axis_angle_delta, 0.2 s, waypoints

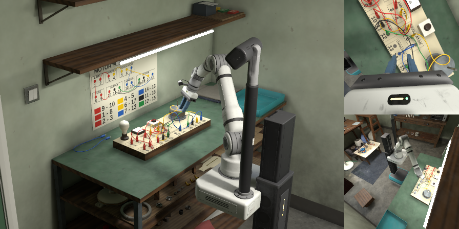R 595 -292 183, 26 30 -92, 88 -46 10, 29. Base. Camera -1007 1899 1337, 56 -73 -40, -79 -61 1

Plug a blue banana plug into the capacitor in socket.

position: 4.7 4.3 0.8; rotation: -0.88 0.09 0.47 22.2
base: 0.0 0.0 0.0
